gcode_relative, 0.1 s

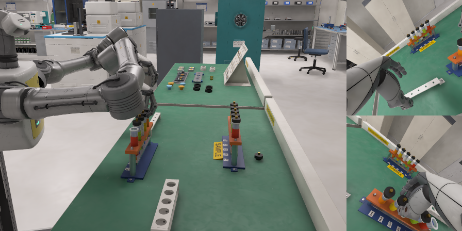R 521 -96 176, 0 0 -100, 94 -34 0, 29, tips 15 27 133, 26 72 135, 7 72 135, -11 47 60. L 559 194 223, 0 0 -100, -96 27 0, 69, tips 12 -8 134, 26 -93 136, 7 -94 136, -11 -44 71. Base. Camera 397 -1249 567, 19 92 -33, 98 -21 0

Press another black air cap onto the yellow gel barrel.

T1 G91 G1 X0.0 Y0.0 Z0.0 A0.0 B0.0 C0.0 S44.6
T1 M100 (thumb) 0.0 -1.4 -0.2
T1 M100 (index) 0.0 2.2 0.0
T1 M100 (middle) 0.0 2.4 0.0
T1 M100 (ring) 0.0 -1.0 2.5
T2 G91 G1 X0.0 Y0.0 Z0.0 A0.0 B0.0 C0.0 S68.7
